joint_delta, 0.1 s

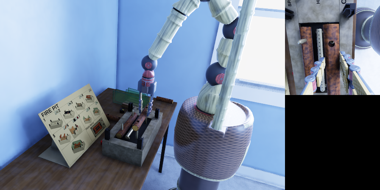R joints -20 -7 43 119 0 25 -79, 365 121 201, 0 0 -100, -99 -16 0, 33. Torso joints 284. Base. Camera -61 1086 793, 38 -82 -43, -89 -45 8

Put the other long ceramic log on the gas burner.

R500511510495503484498467
